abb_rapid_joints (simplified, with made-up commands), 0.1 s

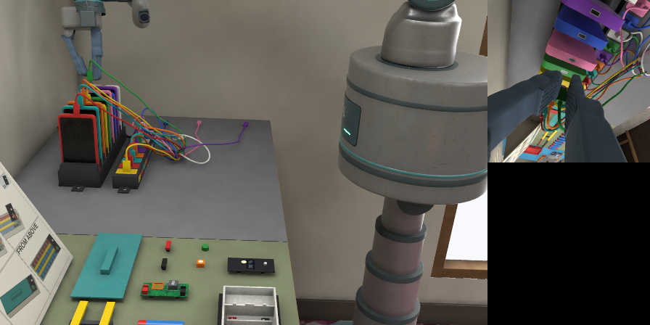R joints 11 66 52 18 71 -115, 741 -63 204, -7 31 -95, -99 -11 4, 10. Torso joints 325. Base. Camera 444 1160 539, -4 -91 -40, -100 2 4
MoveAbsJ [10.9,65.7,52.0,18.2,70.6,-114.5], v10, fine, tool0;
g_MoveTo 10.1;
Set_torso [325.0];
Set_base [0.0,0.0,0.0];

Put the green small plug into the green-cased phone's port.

MoveAbsJ [11.0,65.5,52.5,18.3,70.1,-114.6], v20, fine, tool0;
g_MoveTo 0.0;
